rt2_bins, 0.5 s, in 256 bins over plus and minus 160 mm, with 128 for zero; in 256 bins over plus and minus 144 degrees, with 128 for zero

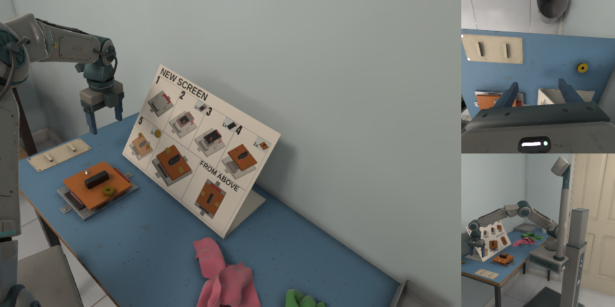R 382 548 93, 0 -1 -100, 92 38 0, 83. Camera 171 -240 673, 52 56 -64, 80 -57 15

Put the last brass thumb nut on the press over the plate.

0 186 156 94 128 128 127 8
